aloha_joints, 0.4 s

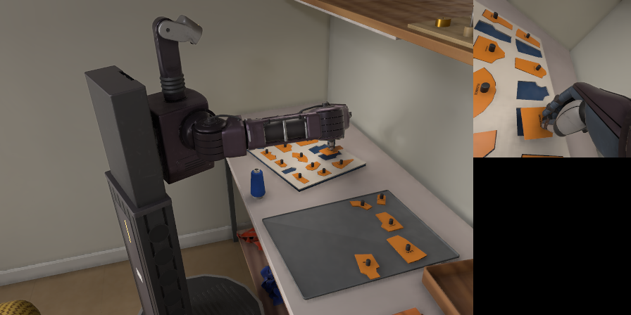R joints 91 26 -110 72 99 -34 -3, 617 -39 55, 1 0 -100, 69 72 1, 3, tips 13 30 105, 20 46 106, 5 46 105, -8 35 47, -18 35 43. Torso joints 568. Base. Camera -346 -1003 782, 43 76 -49, 84 -53 -8
[1.585, 0.449, -1.925, 1.251, 1.722, -0.592, -0.049, 0.04, 0.013, 0.030, 0.105, 0.020, 0.046, 0.106, 0.005, 0.046, 0.105, -0.008, 0.035, 0.047, -0.018, 0.035, 0.043, 0.568, 0.000, 0.000, 0.000]

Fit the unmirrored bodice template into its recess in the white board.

[1.553, 0.424, -1.898, 1.207, 1.747, -0.600, -0.115, 0.00, 0.014, 0.041, 0.102, 0.019, 0.039, 0.104, 0.005, 0.041, 0.103, -0.008, 0.035, 0.048, -0.018, 0.035, 0.043, 0.568, 0.000, 0.000, 0.000]
